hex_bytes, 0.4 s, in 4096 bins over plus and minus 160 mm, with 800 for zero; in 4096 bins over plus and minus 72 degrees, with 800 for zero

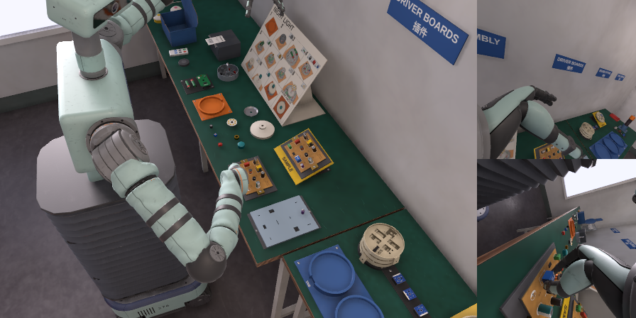R 10 1024 780, 46 85 25, -40 -5 91, 7, tips 13 25 105, 13 52 106, 5 38 53. L 69 561 1014, 19 44 -88, -98 -1 -22, 81, tips 13 10 103, 18 -89 104, 3 -89 105. Base. Camera 1056, -1 76 65, 100 1 0

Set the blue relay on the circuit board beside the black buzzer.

81380181A800800800FFF800800800800800800800800800800800800800800800000800800800800800800800800800800800800
